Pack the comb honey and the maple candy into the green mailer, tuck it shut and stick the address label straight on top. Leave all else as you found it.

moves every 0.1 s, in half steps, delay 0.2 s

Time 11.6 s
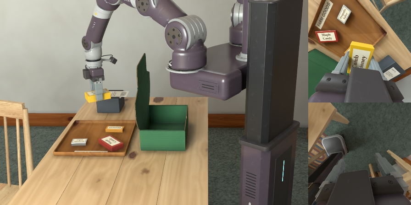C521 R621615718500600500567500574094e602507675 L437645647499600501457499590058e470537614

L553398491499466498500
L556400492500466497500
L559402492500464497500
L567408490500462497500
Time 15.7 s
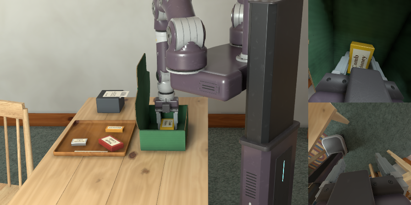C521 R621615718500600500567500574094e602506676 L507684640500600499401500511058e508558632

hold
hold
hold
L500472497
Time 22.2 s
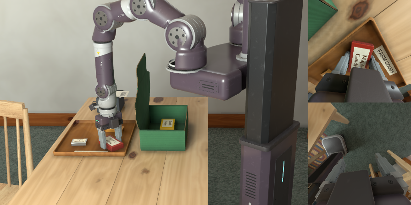C521 R620615718500600500567500574094e602506676 L451684609500600500420500439060e460559603

L500502497500500500496
hold
hold
hold
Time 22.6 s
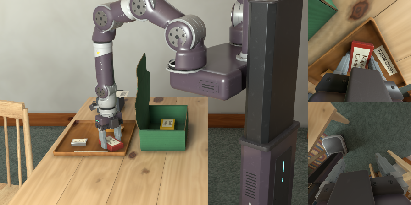C521 R620615718500600500567500574094e602506676 L451684609500600500420500439054e459559603

L500474500500500500496
L500444500
L504416499500504500500
L509402498500510500500
L511394501500514500500
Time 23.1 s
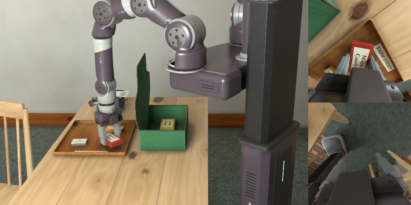C521 R620615718500600500567500574094e602506676 L450679609500600500420500439054e460553602

L514394501499518498500
L514394501499520498500
L514396501499520498500
L516396500499520498500
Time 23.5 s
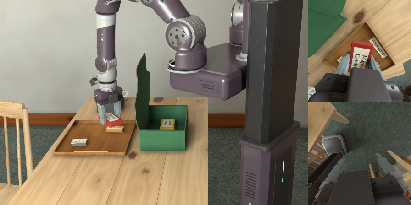C521 R621615718500600500567500574094e602506676 L453656610499600500415500447054e467533599

L514394498500520500500
L516394500500520500500
L516394500499522498500
L517396501499522498500
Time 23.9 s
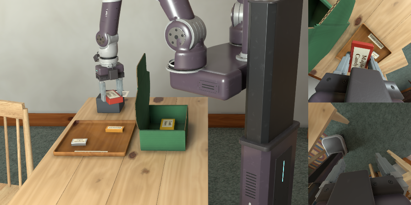C521 R620615718500600500567500574094e602506676 L456634610499600500408499460054e480514593

L525398502499522498500
L544408502499524498500
L565422502499524498500
L586446503500524497500
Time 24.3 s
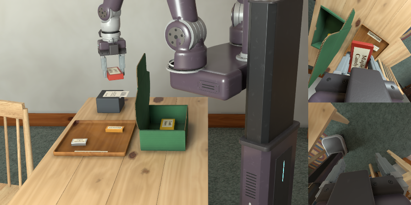C521 R621615718500600500567500574094e602506676 L460611611499600500403499475054e495500585

L600470504500524497500
L606490504500522497500
L606504504500520497500
L603526504500520497500
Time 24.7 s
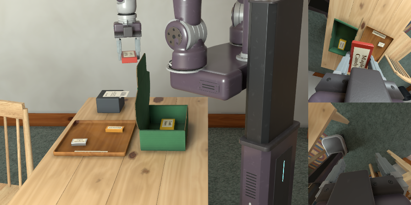C521 R621615718500600500567500574094e602506676 L477599612499600500400499493054e511494576

L593548502500518497500
L569572501502514496500
L544594502502508496500
L523606502
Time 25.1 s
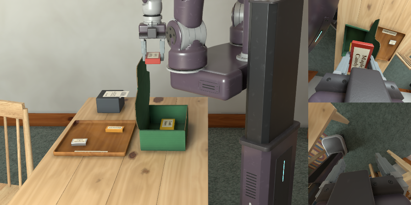C521 R621615718500600500567500574094e602506676 L498603613498600499400498507054e517493574

L508610501502502499500
L502610499
L500610497
L500610497
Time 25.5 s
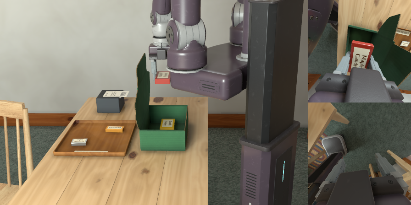C521 R621615718500600500567500574094e602506676 L504624614500600499401500511054e511502593

L499606498
L499590498
L500568497
L500538497
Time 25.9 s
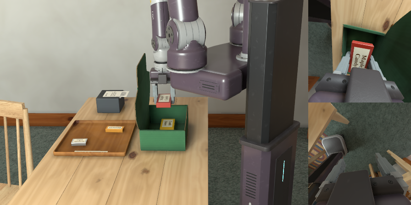C521 R621615718500600500567500574094e602506676 L504647614500600499401500511054e505521612

L499514496
hold
L500502497
hold
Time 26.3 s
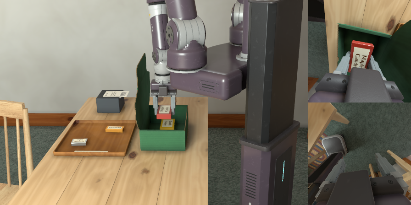C521 R621615718500600500567500574094e602506676 L504656614500600500401500511054e502530617

hold
hold
L499504498
hold
hold
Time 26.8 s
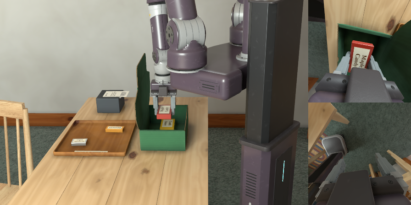C521 R621615718500600500567500574094e602506676 L504656614500600500401500511054e503530617

hold
L499530496
L496562493
L498586494502500499500
L497594497
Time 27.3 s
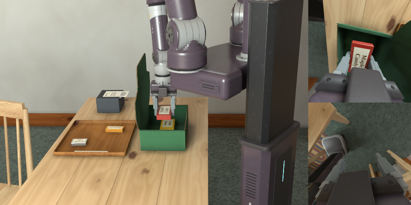C521 R621615718500600500567500574094e602506676 L504658613500600500401500511054e502532618

L500584497
L500568497
L500550497
L500536497500500500515
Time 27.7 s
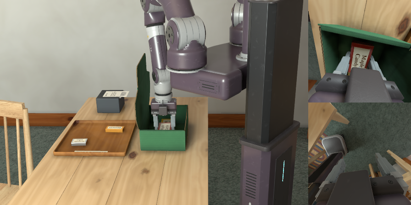C521 R620615718500600500567500574094e602506676 L504677613500600500401500511054e499552624

L499520498
hold
L500502497
hold
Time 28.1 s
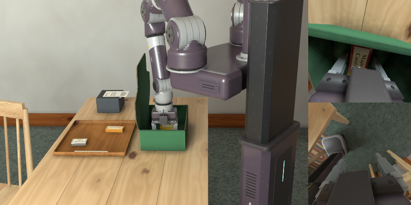C521 R621615718500600500567500574094e602506676 L504684613500600500401500511069e498560625

hold
hold
L499478498
L499454498
L500430500
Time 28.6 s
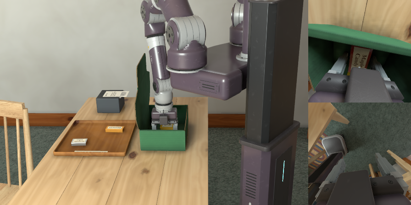C521 R621615718500600500567500574094e602506676 L504684613500600500401500511069e498560625

L500416497
L500408497
L500412497500500500500
L500428497
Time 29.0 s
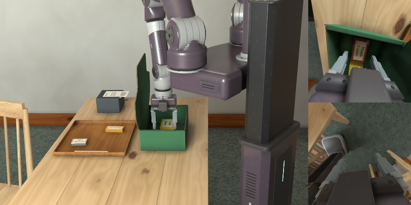C521 R621615718500600500567500574094e602506676 L504668613500600500401500511069e499545622

L499448498
L499472498
hold
hold
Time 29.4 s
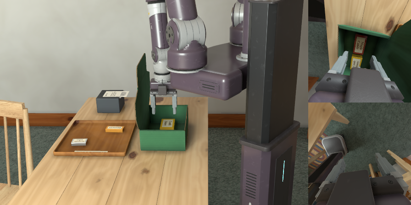C521 R621615718500600500567500574094e602506676 L504654613500600501401500511069e502529615

hold
R500496497 L499498498e500492503
R500482497e499482496 L499484498e500478506
R499468498e499468496 L499468498e501462502
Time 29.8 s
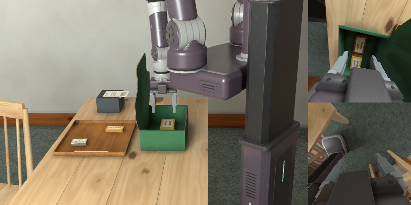C521 R621615718500600500567500574094e602506676 L504653613500600500401500511069e502527615

R499458498e499458496 L500460497e503452497
R500456497e499454498 L500460497e503452497
R500466497e500462500 L500468497e501462502
R500484497e500478500 L499484498
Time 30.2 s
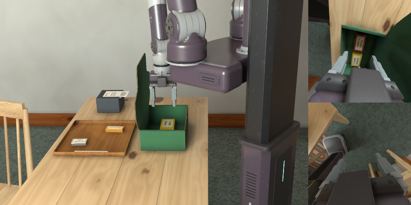C521 R621607718500600500567500574094e602500676 L504646613500600500401500511069e502521615

hold
hold
hold
hold
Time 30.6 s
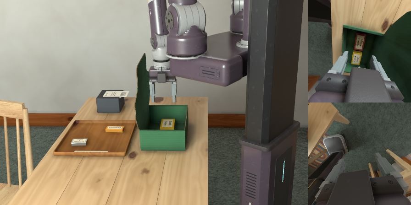C521 R621604718500600500567500574094e602495676 L504642613500600500401500511069e502517616

B499499502
L500502497 B495495510
B488488522
B481480535
B475474547
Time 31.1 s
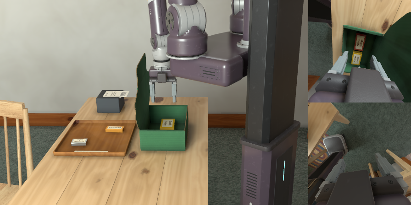C521 R620604719500600500566500575094e602495676 L504642612500600500400500510069e502516615

B470468558
B466463566
B463459572
B462458575
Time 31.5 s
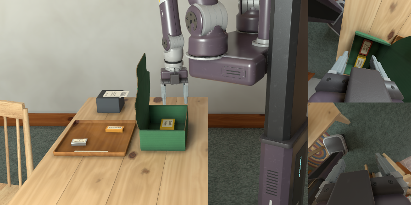C521 R617604726500600500556500583094e605495682 L516642605500600500400500497069e514516608

R500502500 B461457577
B462457576
B463459572
B467464565
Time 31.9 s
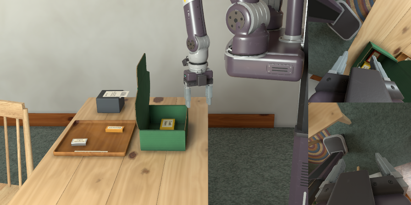C521 R610604738500600500536500593094e608495692 L538642598500600500403500475069e535516600

B471469557
B476474547
B481480536
B488488523
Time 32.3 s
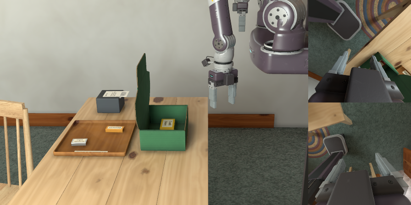C521 R602604747500600500517500599094e608495702 L559642596500600500410500456069e555516597

hold
hold
hold
hold
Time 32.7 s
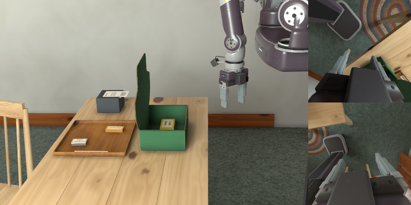C521 R598604751500600500510500600094e608495705 L566642596500600500414500450069e562516597

hold
hold
hold
hold
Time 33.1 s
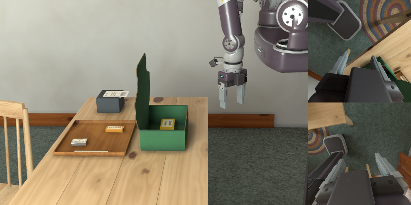C521 R597604750500600500510500600094e607495705 L565642596500600500413500450069e562516597

hold
hold
hold
R482506482500492503460 L495500497500510500471
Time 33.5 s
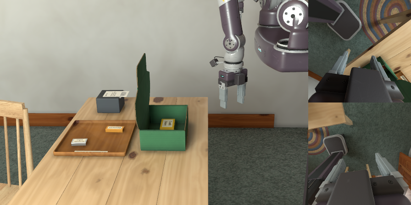C521 R597604750500600500510500600094e608495705 L565642596500600500413500450069e562516597

R458510460498482504460 L488498495498522501500
R439514441500472506460 L478496493497530503500
R427518430500468506500 L474494491496536501500
R421518426498466507500 L474494491496538501500
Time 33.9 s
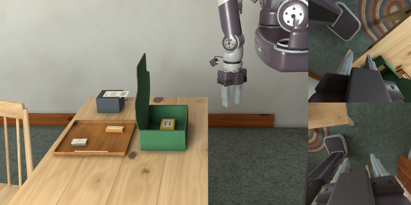C521 R593605746498600500504500600053e606495704 L564642596500600500410500457040e562516596

R421518426497464508500 L474496491496538501500
R422518427498464510500 L474496491496538501500
R421520426497464508500 L475494492496540501500
R421520426497464508500 L475494492497540503500
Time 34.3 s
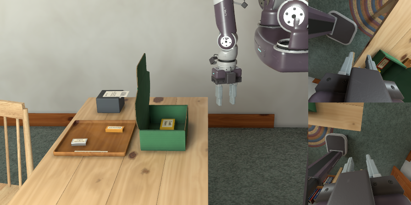C521 R577609731495600498479501598039e598494698 L558640594499600497402498482040e559514595

R422518424497466508500 L475494490498540501500
R422518424497466508500 L475494490497538500500
R422518424495464510500 L477496491496538501500
R422518424494464508500 L475496492497540503500
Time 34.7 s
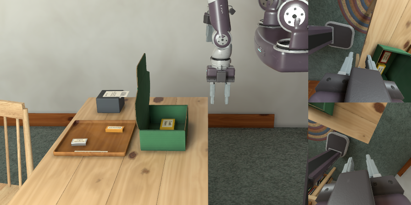C521 R560613716491599494455501589039e589496693 L553638593497600495401498512040e555512594

R422518427494464508500 L475494492497540503500
R424518426494466508500 L477494491496538501500
R422518424494466508500 L477496491496538501500
R422518424492464506500 L477496491497540503500
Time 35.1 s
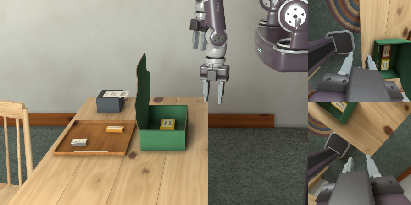C521 R544616700489599488433501574039e579500688 L547637591495600494408497540040e552511593

R421518426492464506500 L477494491497540503500
R419518430492464506500 L475494492496538501500
R414518437492464506500 L476494494496538501500
R407516450494466505500 L476496494497540503500
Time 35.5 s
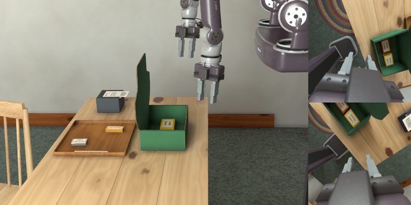C521 R527620684489598481416501555039e568506681 L541635590492599494423498564040e550509591

R402512468494466505500 L475496492497540503500
R399510486494468505500 L475494492497538503500
R399508502493470504500 L478494493498538504500
R414506507493476504500 L479496494500540503500
